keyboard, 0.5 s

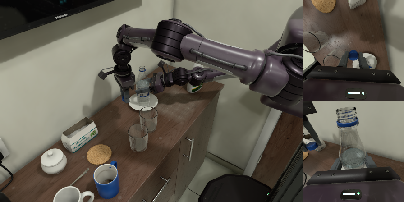R -58 651 909, -92 37 12, 13 0 99, 60. L -114 618 785, 0 100 0, -44 0 90, 30. Camera 757, 0 63 78, 100 0 0

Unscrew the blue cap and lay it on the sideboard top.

R> x10 L> a19 f62 s28 e49 x30
